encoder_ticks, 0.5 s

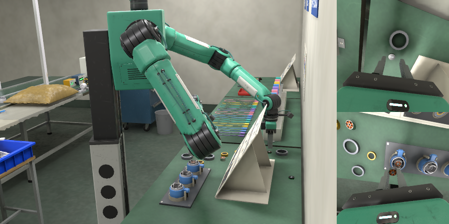R joints 32 25 -91 125 32 -97 95, 240 -32 104, -1 1 -100, 1 -100 -1, 22. L joints 66 24 -103 69 -104 61 -140, 627 154 45, 0 -1 -100, -20 -98 1, 41. Torso joints 835. Base. Camera 195 -1530 684, -3 96 -26, 100 2 -5
2409,2335,1013,3469,2410,942,3130,22,2796,2324,875,2837,864,2739,451,41,835,0,0,2048

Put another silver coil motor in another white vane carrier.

2360,2547,1054,3563,2383,1023,3206,0,2796,2325,875,2838,865,2739,451,41,834,0,0,2048
